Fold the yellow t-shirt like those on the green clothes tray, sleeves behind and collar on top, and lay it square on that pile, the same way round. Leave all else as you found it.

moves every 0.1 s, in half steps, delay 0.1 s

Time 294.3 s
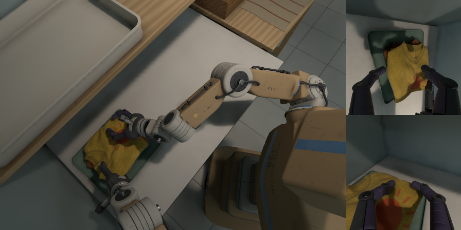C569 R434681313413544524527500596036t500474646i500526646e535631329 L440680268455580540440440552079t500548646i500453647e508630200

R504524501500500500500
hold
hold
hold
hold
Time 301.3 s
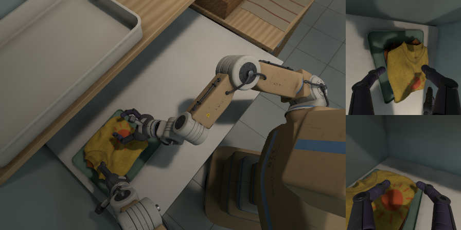C569 R444673309413544524527500596059t500462646i500537647e539623330 L440679268455580540440440552082t500549646i500451647e508629200

R523492500t500495500i500505500 Lt500503500i500497500
R523492500t500498500i500502500 L504494499i500498500
R523492500t500494500i500507500 L504492501t500504500i500496500
R523492500t500498500i500503500 L504490501t500502500i500498500
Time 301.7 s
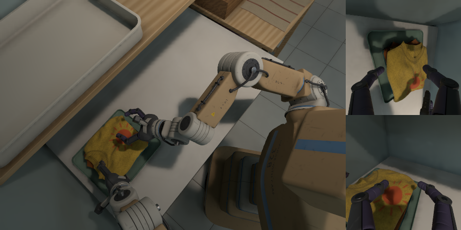C569 R448672309413544524527500596066t500458646i500541647e540621331 L440678268455580540440440552088t500553646i500448647e508629201

R525492499t500492500i500508500 L502492501t500505500i500495500
R525490499t500498500i500502500 L502492499t500501500i500498500
R525490499t500492500i500508500 L504492499t500505500i500494500
R525492501t500498500i500502500 L504490499t500501500i500498500
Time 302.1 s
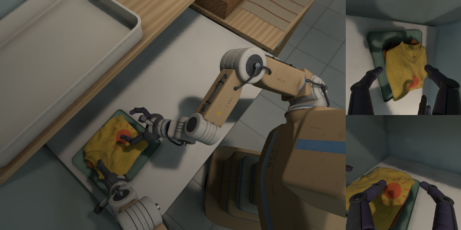C569 R452671309413544524527500596078t500452646i500547647e542619332 L440677268455580540440440552095t500556646i500445647e508628201

R525492499t500491500i500509500 L504490499t500506500i500494500
R527490499t500498500i500502500e510486494 L502492501t500502500i500498500
R527490499t500491500i500510500e514482494 L502492501t500506500i500494500
R527492499t500498500i500501500e514482494 L504492499t500501500i500498500
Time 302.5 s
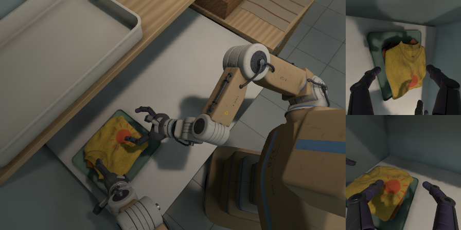C569 R458669309413543524527500596090t500446646i500553647e545615332 L439675268455580540440440552104t500561647i500440647e509628202

R525492501t500491500i500510500e512484493 L504492499t500506500i500494500
R525492499t500497500i500501500e512486495 L504492499t500501500i500498500
R525492499t500491500i500510500e512486493 L504492501t500506500i500494500
R525492499t500497500i500501500e512486493 L504492501t500502500i500498500
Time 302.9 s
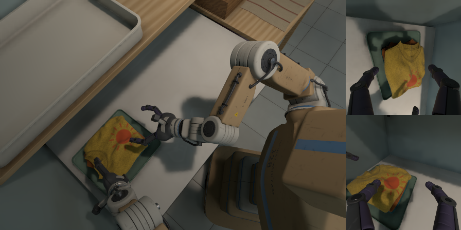C569 R463668308413544524527500596104t500439647i500559647e548611331 L440674268455580540440440552114t500565647i500435647e509627202

R523492500t500492499i500509499e512486493 L504492499t500506500i500495500
R521492500t500498500i500502500e512486493 L502492499t500502500i500498500
R521492500t500493500i500509500e510490494 L502492501t500504500i500495500
R521492500t500498500i500501500 L504492501i500498500
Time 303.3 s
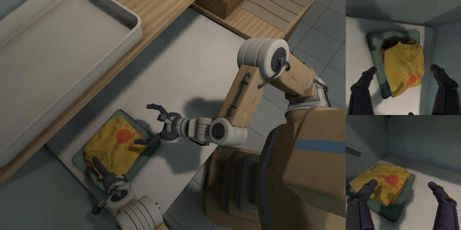C569 R467667308413543524527500596118t500432646i500566647e551607329 L440673268455580540440440552124t500571646i500430647e510626203

R521494500t500494500i500507500 Lt500504500i500496500
R519494499 L502494499i500498500
R513494499 L502494499
hold
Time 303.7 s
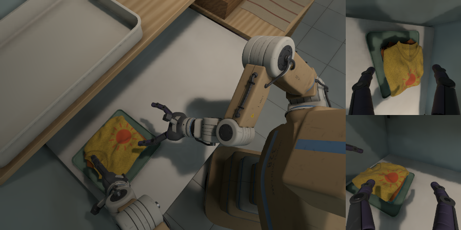C569 R471666308413544524527500596126t500426646i500574647e553606329 L440672268455580540440440552126t500575646i500426647e510626203

hold
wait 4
R502498499
hold
hold
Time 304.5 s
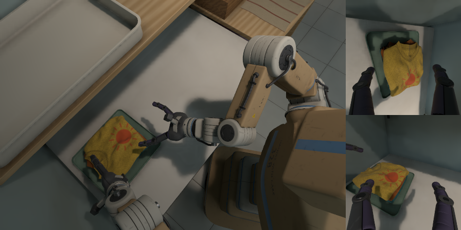C569 R471666308413544524527500596126t500425646i500574647e553606329 L440672268455580540440440552126t500575646i500426647e510626203

hold
B495502500
B484506500
L507496498500500500500 B470511500
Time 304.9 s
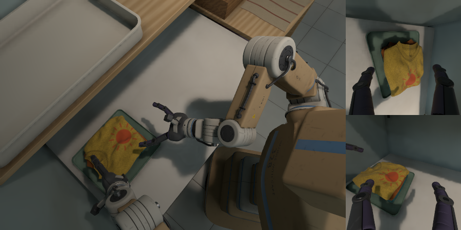C569 R473667307414544524527500596126t500425646i500574647e555606328 L441673267455580540439440552126t500575646i500426647e512626201

B458515500
B450518500
B445520500
B447519500
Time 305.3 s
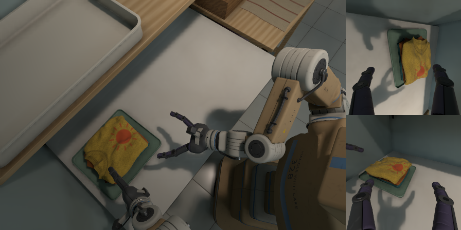C569 R492665295413543524527500596126t500425646i500574647e574606316 L461671255455580540440440552126t500575646i500426647e531626190

B452518500
B461514500
B474509500
R498502506 B488504500
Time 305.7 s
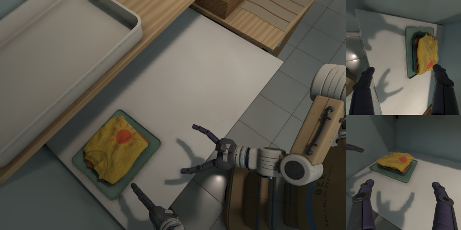C569 R507666285413544524527500596126t500425646i500574647e589606307 L476672246455580540440440552126t500575646i500426647e546626182

hold
hold
hold
hold
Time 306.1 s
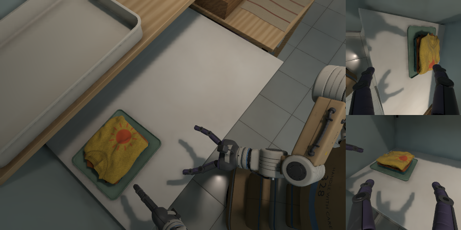C569 R507666285413544524527500596126t500425646i500574647e589606307 L476672246455580540439440552126t500575646i500426647e547626181

hold
hold
hold
hold
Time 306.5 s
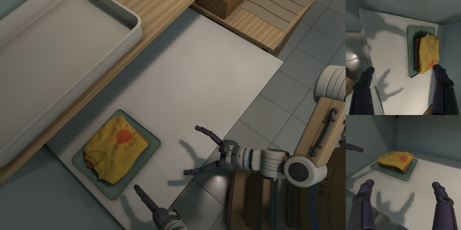C569 R507666285413544524527500596126t500425646i500574647e590606307 L476672246455580540439440552126t500575646i500426647e547626181

L504496499
hold
hold
hold
hold
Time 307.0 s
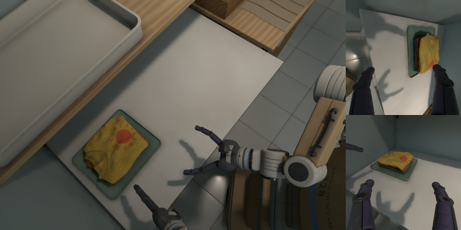C569 R507666285413544524527500596126t500425646i500574647e590606307 L476672246455580540439440552126t500575646i500426647e547626181

hold
hold
hold
hold
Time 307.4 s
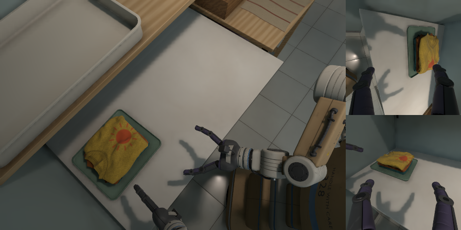C569 R507666285413544524527500596126t500425646i500574647e589606307 L476672246455580540439440552126t500575646i500426647e547626181

hold
hold
hold
hold
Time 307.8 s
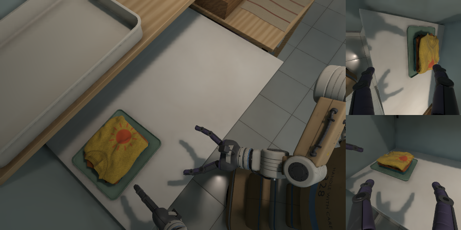C569 R507666285413544524527500596126t500425646i500574647e589606307 L476672246455580540439440552126t500575646i500426647e547626181

done
